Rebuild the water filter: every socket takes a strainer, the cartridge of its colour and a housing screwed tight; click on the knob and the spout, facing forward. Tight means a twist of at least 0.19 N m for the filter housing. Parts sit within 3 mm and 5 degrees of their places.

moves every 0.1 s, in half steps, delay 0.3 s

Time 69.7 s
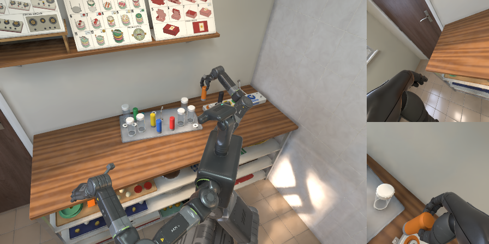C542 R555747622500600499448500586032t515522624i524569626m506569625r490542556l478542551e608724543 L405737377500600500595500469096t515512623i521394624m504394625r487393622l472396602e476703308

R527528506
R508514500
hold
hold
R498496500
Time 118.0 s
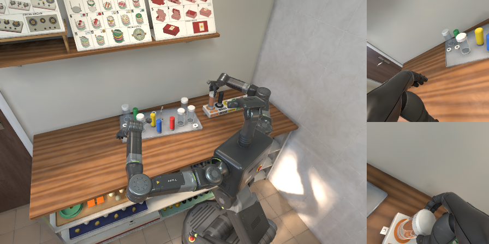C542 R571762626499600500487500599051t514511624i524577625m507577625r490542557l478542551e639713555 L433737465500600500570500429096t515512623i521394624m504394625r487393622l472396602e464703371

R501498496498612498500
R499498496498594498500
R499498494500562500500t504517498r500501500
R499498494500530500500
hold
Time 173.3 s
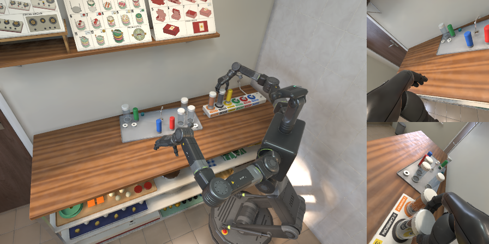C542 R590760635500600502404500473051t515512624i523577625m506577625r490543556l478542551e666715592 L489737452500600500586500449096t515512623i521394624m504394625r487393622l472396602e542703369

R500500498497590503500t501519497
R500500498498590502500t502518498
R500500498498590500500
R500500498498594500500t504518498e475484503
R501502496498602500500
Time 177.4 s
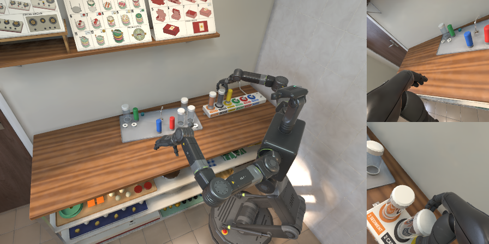C542 R590760634501600500434501575062t515508624i523585626m506586625r490540566l479539559e681712590 L489737452500600500586500449096t515512623i521394624m504394625r487393622l472396602e542703369

R500498500500402500500e436520510
R498496498500402500500
R499498496500412500500
R499494496500430502500
R501498496500462500500
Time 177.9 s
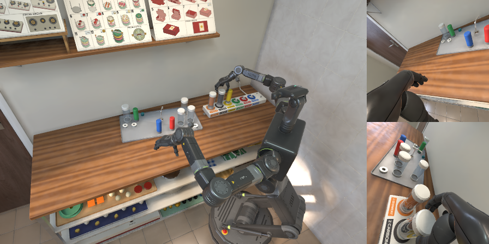C542 R590760635500600500400500500062t515508624i523585626m506586626r490540566l479539560e675714591 L489737452500600500586500449096t515512623i521394624m504394625r487393622l472396602e542703369

R503498497500486500500
hold
hold
hold
hold
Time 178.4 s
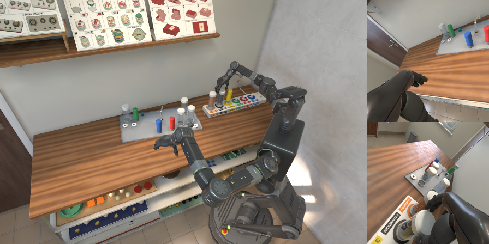C542 R589760634500600500412500453063t515508624i523585626m506586626r490540566l479539560e659716591 L488738452500600500586500449096t515512623i521394624m504394625r487393622l472396602e542703369

hold
R500498500
hold
hold
hold
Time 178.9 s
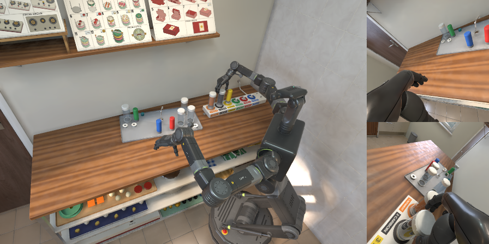C542 R590760634500600500412500453062t515508624i523585626m506586626r490540566l479539560e659716591 L489737452500600500586500449096t515512623i521394624m504394625r487393622l472396602e542703369

Rt500504500i501498500m500496500
Rt500505500i501497500m500495500
Rt500501500i500496500m500495500
Rt500499500i500495500m500495500
Ri500495500m500495500
Ri500495500m500495500
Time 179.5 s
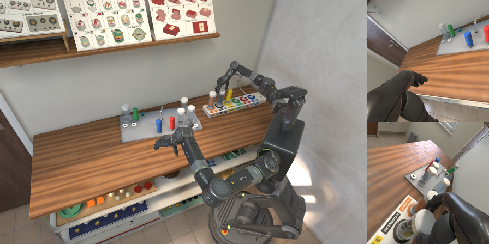C542 R590760635500600500412500453060t515509624i524584626m506584626r490540566l479539560e659716591 L489737452500600500586500449096t515512623i521394624m504394625r487393622l472396602e542703369

Ri500494500m500499500
Rt500502500i500499499m500499499
Rt500509500i499497499m500496499r500500499l500500499
Rt501515499i499495499m500494498r500500497l500500497
R502498498500508500500t501518498i499492499m500492498
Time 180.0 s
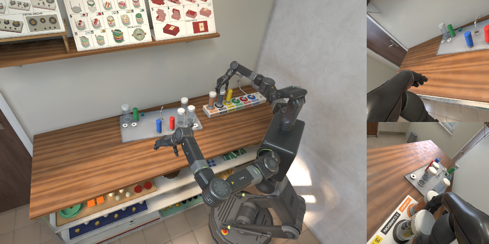C542 R589760635500600500412500453055t515508624i524576626m506577626r490540566l479539560e659716591 L489738452500600500586500449096t515512623i521394624m504394625r487393622l472396602e542703369

R500498498500536500500r500500497l501500497
R500496498500566500500i499490499m500491498r500500497
R502496498502586500500i499491499l501501498
R502498498502592500500r500500497l500500498
R502498498500594500500
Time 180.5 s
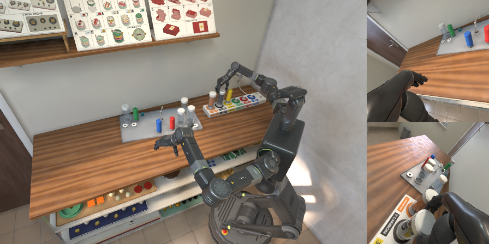C542 R589760635500600500408500461052t515510624i524577625m506576625r490540563l479539556e662716592 L489737452500600500586500449096t515512623i521394624m504394625r487393622l472396602e542703369

R502498498500592502500r500501497l500500498
R502498498500592500500e523484497
R500498498500592500500
R501498496500596500500t504516499m500490498r500501498l500501499
R501498496500602498500
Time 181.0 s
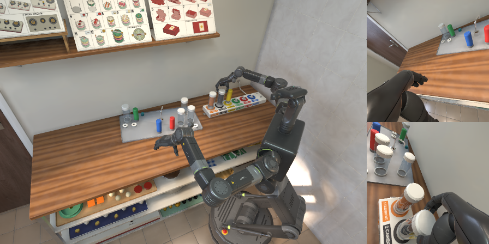C542 R590760635500600500409500542051t513511624i524576625m506577625r490541558l479540553e680716590 L489737452500600500586500449096t515512623i521394624m504394625r487393622l472396602e542703369

R501498496500610498500e439500509 Le500500500
R501498496500622498500r499502499l500501499
R499498496500630498500
R499498496500630498500e375484498
R499498496498628498500
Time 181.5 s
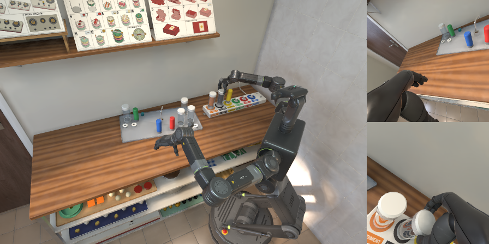C542 R590760635499600499473500596051t514511624i524577626m506577625r490542556l478541552e676713591 L489737452500600500586500449096t515512623i521394624m504394625r487393622l472396602e542703369

R499498496498624498500
R497498493498610498500
R497498493498588498500
R497498493498552498500
R497498495
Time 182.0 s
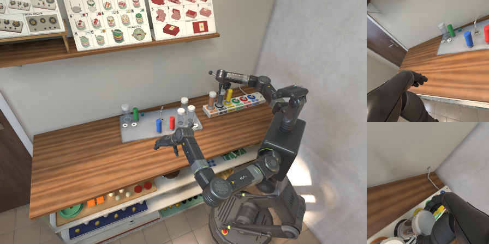C542 R591760635499600500565501576051t514510624i524576626m506577625r490543556l478542551e649712590 L489737452500600500586500449096t515512623i521394624m504394625r487393622l472396602e542702369

hold
hold
R497498495500496500500t503511499i499493499m500493498e502492500
R497498497500494500500t501503500i500498500m500498500
R497498497498492500500t500499500i500501500m500501500
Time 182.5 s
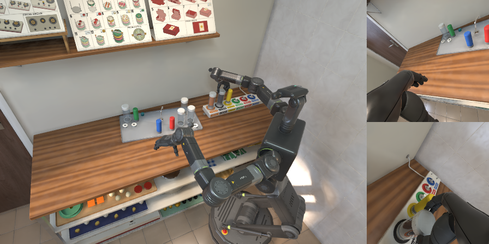C542 R591760635500600500590500544051t514511624i524577626m506577626r490543556l478542551e636714586 L489737452500600500586500449096t515512623i521394624m504394625r487393622l472396602e542702369

R497498497498492502500t499498500i500501500m500501500
R498498498498492502500t500498500i500501500m500501500
R500498498500488500500t500497500i500501500m500501500
R500498498500466500500t500496500i500506500m500506500r500499502l500499501
R500498498500440500500t500498500i500506499m500506499r500498504l500498504
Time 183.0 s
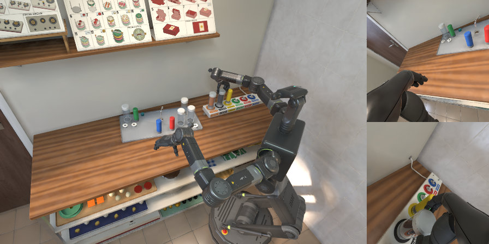C542 R590761635500600500588500548056t514510624i524580626m506580626r490543556l478542551e638713586 L489737452500600500586500449096t515512623i521394624m504394625r487393622l472396602e542703369

R502496498500414500500t501501500m501505499r501497505l501497504
R504496499500394500500i500501500m500501500r500499506l501499505e602492519
R502498498498384500500i500499500m500499500
R502498498498382500500r500500504l501500503
R500498500500382500500r500500502
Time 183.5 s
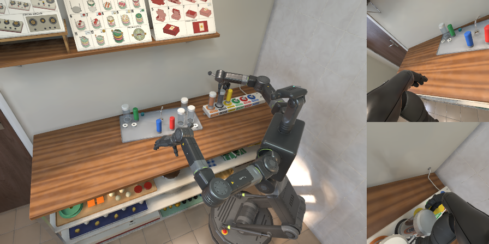C542 R590760635500600500557500582065t515507624i524586625m506587625r490540560l478539555e649712590 L488738452500600500586500449096t515512623i521394624m504394625r487393622l472396602e542703369

R500498500500382502500r500500502l500500502
R500498498500388502500
R500496500500396502500l500500501e553506493
R502498500500408502500
R500496502500418502500
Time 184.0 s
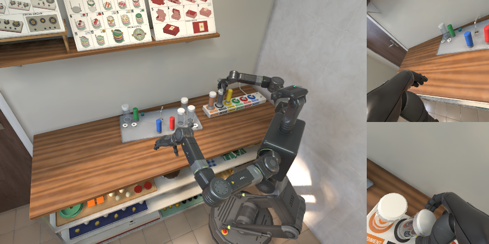C542 R590761635501600500469501595063t515508624i524585625m506586625r490541565l479539559e674714591 L489737452500600500586500449096t515512623i521394624m504394625r487393622l472396602e542703369

R500498500500442502500
R500498500500472502500
R500498500500492502500
hold
hold
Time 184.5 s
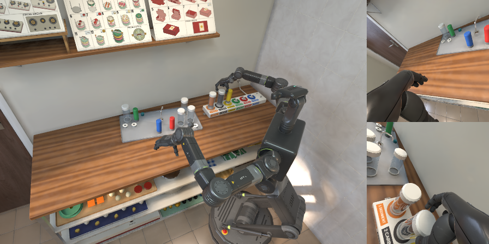C542 R589760635501600500412500547063t515508624i524585625m506586625r490541566l478539560e681715590 L489737452500600500586500449096t515512623i521394624m504394625r487393622l472396602e542703369

Rt500503500i500496500m500497500
Rt500505500i500494500m500495500
Ri500494500m500495500
Rt500499500i500495500m500495500
Rt500499500i500495500m500495500
Ri500495500m500495500
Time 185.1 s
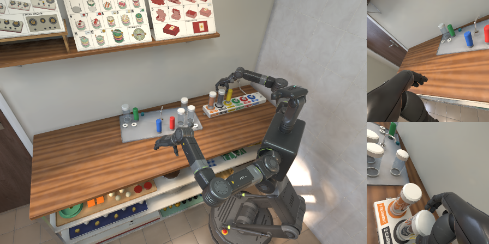C542 R589760635500600500411500546057t515509624i524580625m506582625r490541566l478539560e681716590 L489737452500600500586500449096t515512623i521394624m504394625r487393622l472396602e542703369

Ri500501500m500495500
Rt500506500i499499500m500499500
Rt501513500i499496500m500497499r500500498l501500498
Rt501518498i499493499m500494498r500500497
R502498498500506500500i499493499m500493498r500500497l501500497
R500498498500530500500t501517498i499491499m500491498r500500497
